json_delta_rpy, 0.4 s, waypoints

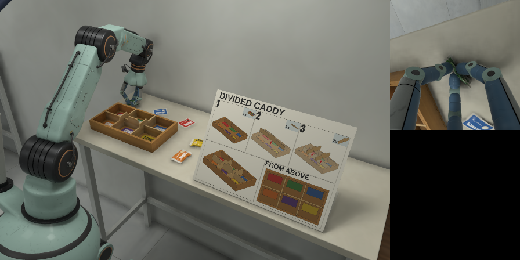R 502 226 865, -19 15 -97, 75 -62 -24, 7, tips 0 -13 145, 10 5 145, -10 5 145. Base. Camera -459 -827 1647, 67 50 -55, 60 -80 1

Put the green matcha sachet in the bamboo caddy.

{"arm": {"position": {"x": 0.2, "y": -0.1, "z": 26.4}, "grip": 0.03, "thumb": {"thumb_x": 0.0, "thumb_y": -0.3, "thumb_z": -0.1}, "index": {"index_x": -0.5, "index_y": 0.0, "index_z": -0.2}, "middle": {"middle_x": 1.5, "middle_y": -0.5, "middle_z": 0.0}}, "base": {"forward": -0.2, "left": 0.1, "turn_left": 0.0}}
